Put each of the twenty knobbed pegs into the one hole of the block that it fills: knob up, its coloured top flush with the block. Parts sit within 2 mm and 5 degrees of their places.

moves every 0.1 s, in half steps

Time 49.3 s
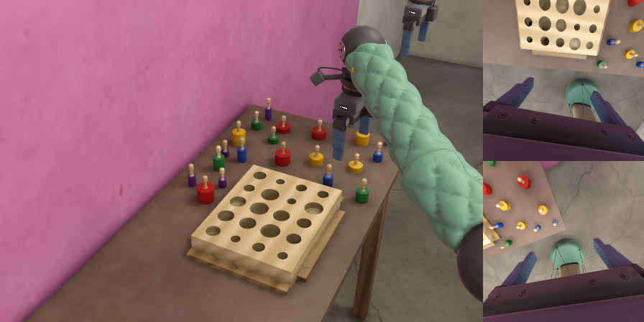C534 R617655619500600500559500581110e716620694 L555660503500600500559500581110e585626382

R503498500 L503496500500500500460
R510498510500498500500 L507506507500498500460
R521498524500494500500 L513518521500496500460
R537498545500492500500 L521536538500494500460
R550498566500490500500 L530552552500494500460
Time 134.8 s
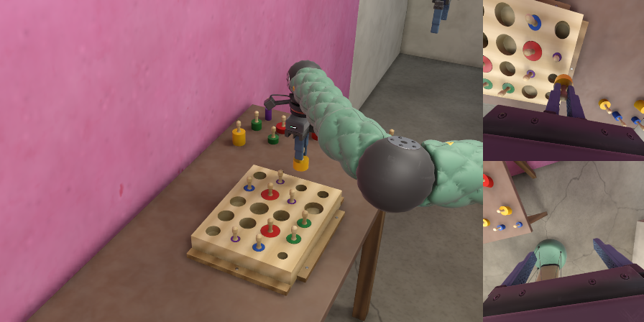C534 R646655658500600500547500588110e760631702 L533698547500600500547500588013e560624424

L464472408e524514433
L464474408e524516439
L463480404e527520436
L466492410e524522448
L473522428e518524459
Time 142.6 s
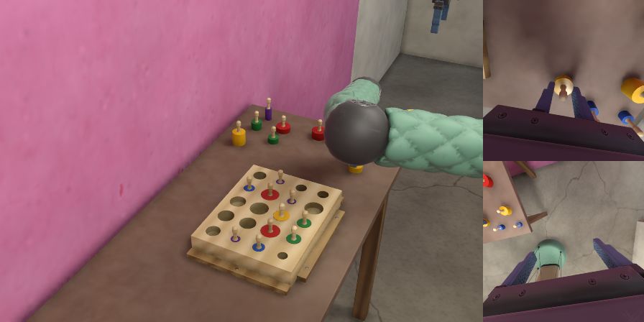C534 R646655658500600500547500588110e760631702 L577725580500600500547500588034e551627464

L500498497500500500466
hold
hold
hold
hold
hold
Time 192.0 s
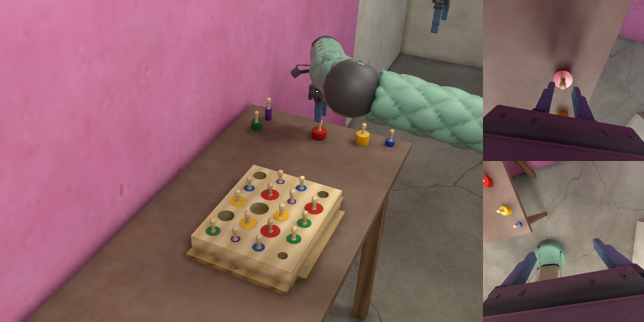C534 R646655658500600500547500588110e760630702 L557714624500600500547500588034e555625501

hold
hold
hold
L500516497
L500536497
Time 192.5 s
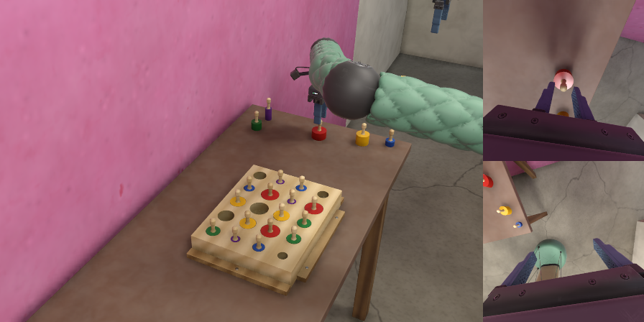C534 R646655658500600500547500588110e760630702 L556717624500600500547500588034e554626501

L500538497
L500528497
L500514497
hold
hold
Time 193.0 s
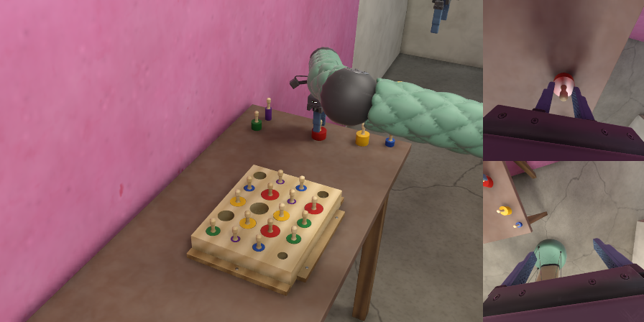C534 R646655658500600500547500588110e760630702 L556723624500600500547500588034e554630502

L501496496500500500466
hold
hold
hold
hold
hold
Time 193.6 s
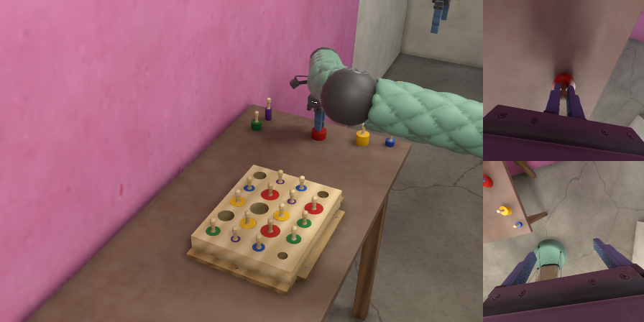C534 R646655658500600500547500588110e760630702 L556723624500600499547500588013e554630502

L499488496e503500511
L497474492
L491458477
L481448456
L470442434e493482445
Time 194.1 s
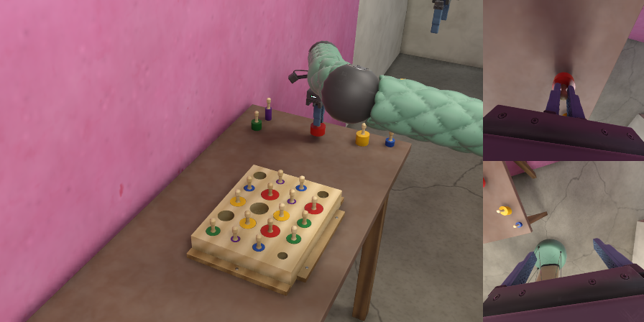C534 R646655658500600500547500588110e760630702 L554715619500600500547500588013e553625496

L464448422e493484434
L461456414e493492428
L459462411e495492425
L459466411e497498424
L457468410e498502425
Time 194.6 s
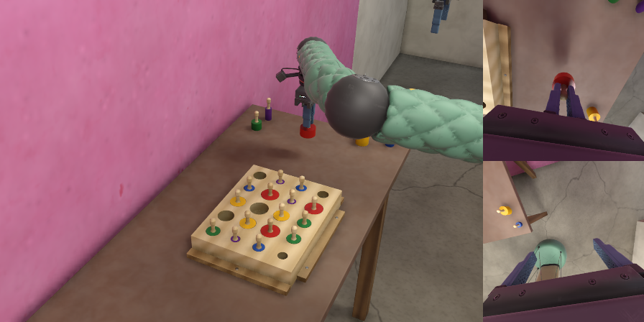C534 R646655658500600500547500588110e760631702 L543703596500600500547500588013e552620472

L456472405e501502422
L459476408e504502428
L457476407e505508426
L457478407e507512428
L456476405e510510428
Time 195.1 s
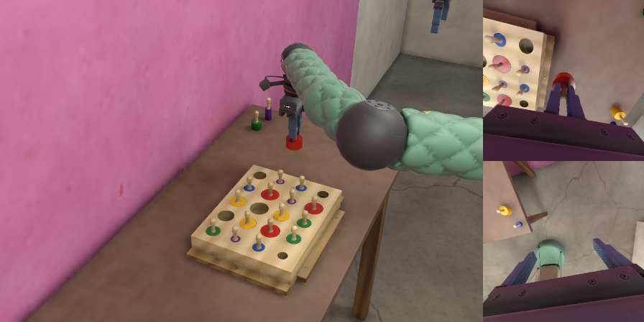C534 R646655658500600500547500588110e760631702 L532698574500600500547500588013e554620448

L457476407e512508431
L459478408e514510435
L457478410e515512436
L457480410e515514442
L456482405e518514439
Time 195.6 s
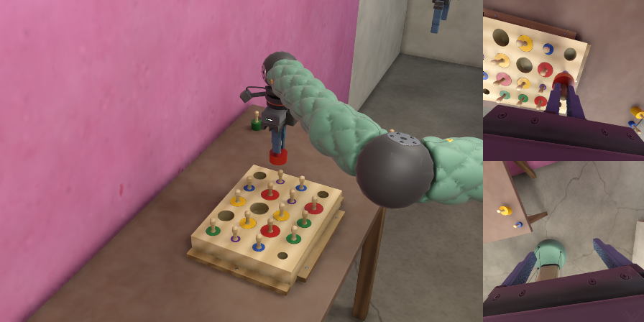C534 R645655658500600500547500588110e760631702 L519692546500600500547500588013e559623426

L457488407e518514445
L457494407
L464516420
L474548441
L484566465e499524493
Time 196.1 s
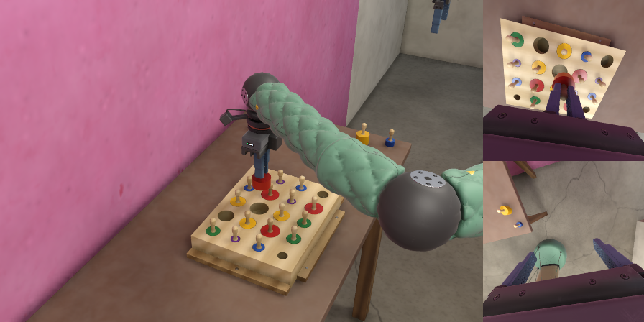C534 R645655658500600500547500588110e760631702 L508696523500600500547500588013e565629410

L496562487e493518507
L503546500e490512516
L504532501
L504514501
L503502500
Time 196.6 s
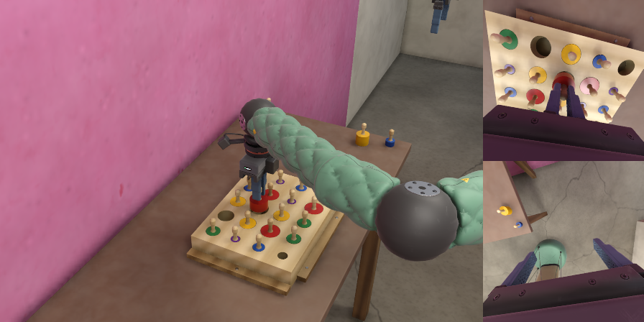C534 R645655658500600500547500588110e760631702 L507708521500600500547500588013e564632410

hold
hold
hold
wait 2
L506496503
hold
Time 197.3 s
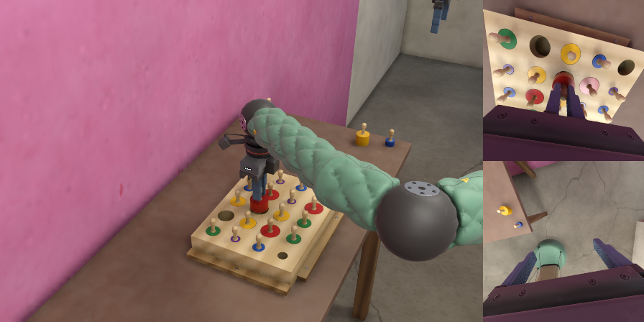C534 R645655658500600500547500588110e760631702 L507709522500600500547500588013e564632410

hold
hold
L503502500
L503508500
L503514500
L501516499
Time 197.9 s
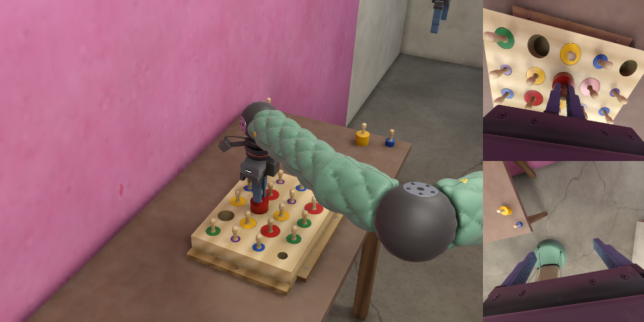C534 R645655658500600500547500588110e760631702 L507711522500600500547500588013e564633410

L501518501
L501516501
L503512500
L503508500
L503502500
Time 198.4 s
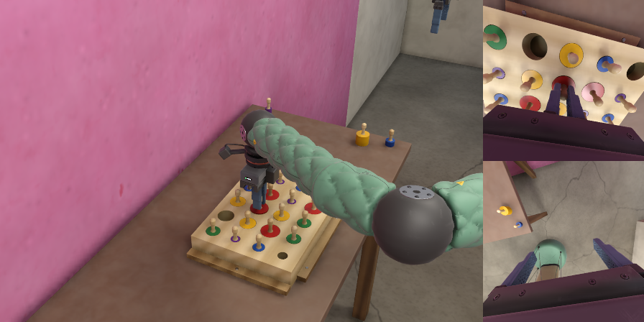C534 R645655658500600500547500588110e760631702 L507716522500600500547500588013e563635411

hold
hold
L503496500500500500521
hold
hold
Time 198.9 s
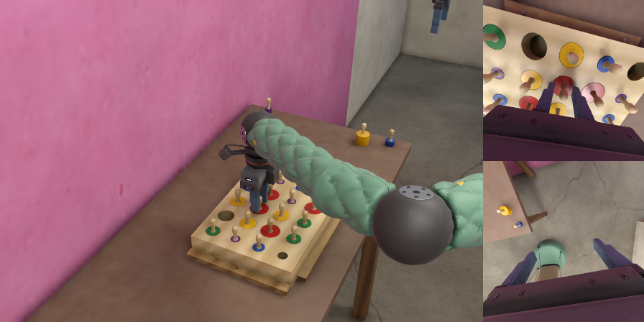C534 R645655658500600500547500588110e760631702 L507716522500600500547500588034e563635411

hold
L503484500
L503466500e497490508
L501444507e496478516
L501422518e493472524
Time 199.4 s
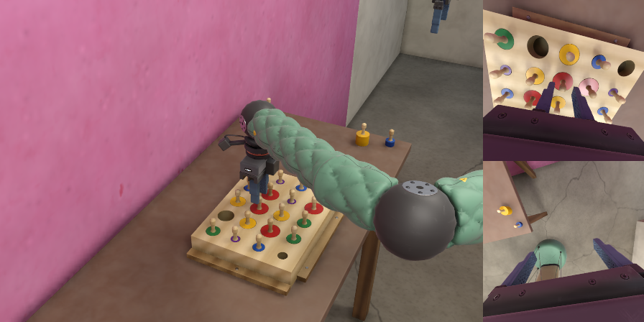C534 R645655658500600500547500588110e760631702 L507708523500600500547500588034e564632411

L503430542e483472545
L503460576e471476575
L503490599e464484596
L502504606e464488608
L502506603e468492606
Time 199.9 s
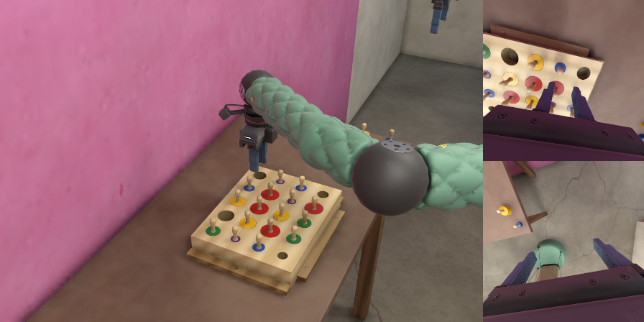C534 R645655658500600500547500588110e760631702 L507702546501600499547500588034e558626428

L505502603501500501500e471498606
L505502603e475500608
L503504602e479500612
L503504602e482504615
L502506600e486510613
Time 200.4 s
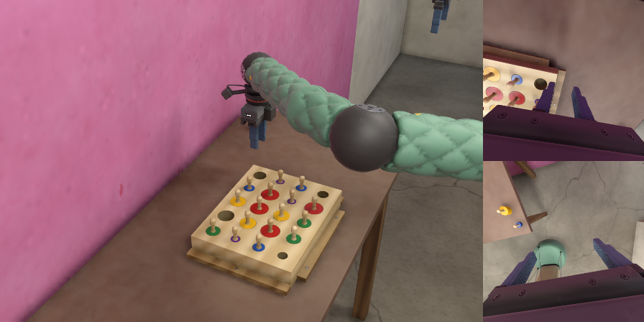C534 R645655658500600500547500588110e760631702 L508703575500600500547500588034e552624455

L500506602e491514615
L502504603e495516619
L505504603e499518620
L503506599e503522619
L500508599e509526619
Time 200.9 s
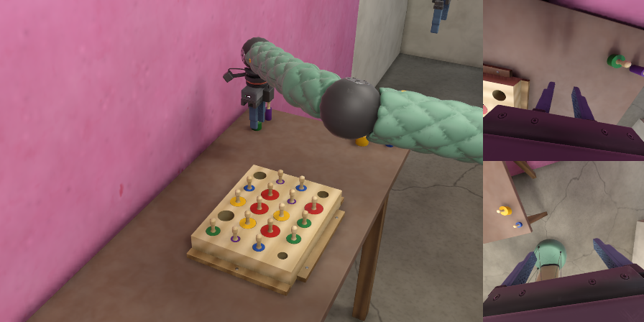C534 R646655658500600500547500588110e760630702 L508706604500600499547500588034e551626484

L500510599e515530622
L502510600e520534624
L503512602e526540630
L502516592e529546622
L500516576e530546606
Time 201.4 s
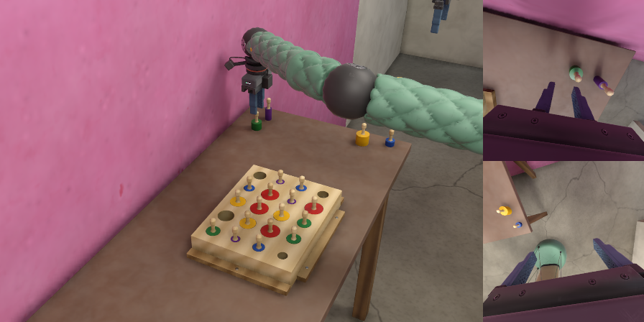C534 R646655659500600500547500588110e760630702 L508711632501600499547500588034e557633513

L500516551e526540582
L502516530e520534562
L501512513
hold
hold
